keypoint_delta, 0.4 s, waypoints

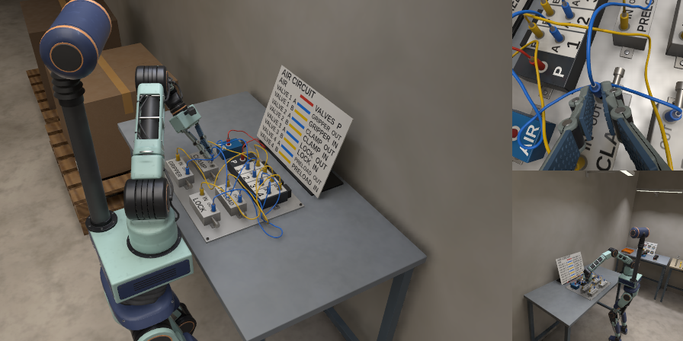R -169 1067 1495, 54 77 -33, -52 0 -85, 12. Base. Camera 1161, 0 61 79, 100 -1 0

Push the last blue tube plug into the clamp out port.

R498516498497499493509499513
